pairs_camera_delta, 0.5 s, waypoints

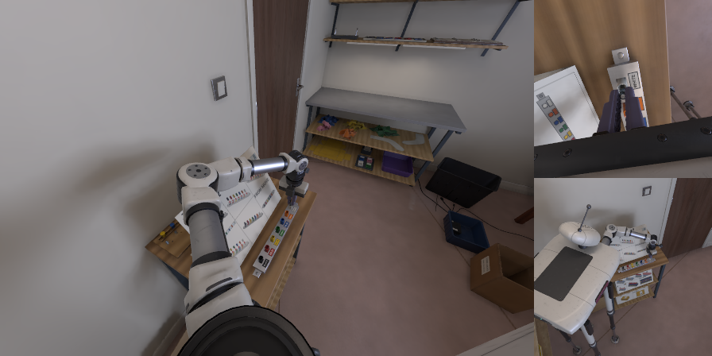R 109 105 805, 1 75 66, 88 31 -36, 8. Base. Camera 675, 0 -75 -66

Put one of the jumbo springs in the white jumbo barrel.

position x=+0 y=+3 z=+5 rotation rx=-0.4 ry=-0.1 rz=+0.3 grip=-8 | base forward=+0 left=+0 turn_left=+0.0
